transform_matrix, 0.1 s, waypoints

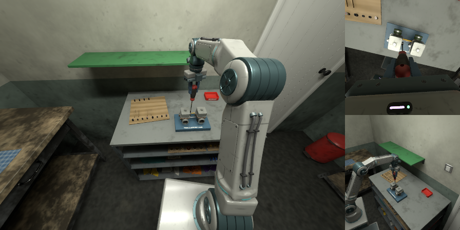R 577 116 290, -5 -3 -100, 51 -86 0, 31. Camera 3 161 672, 69 9 -72, 13 -99 0
matrix: 0.859 0.510 -0.049 0.577 0.510 -0.860 -0.027 0.116 -0.056 -0.002 -0.998 0.290; gripper: 0.031

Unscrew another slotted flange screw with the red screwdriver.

matrix: 0.505 0.862 -0.030 0.575 0.861 -0.506 -0.048 0.118 -0.057 -0.002 -0.998 0.289; gripper: 0.023
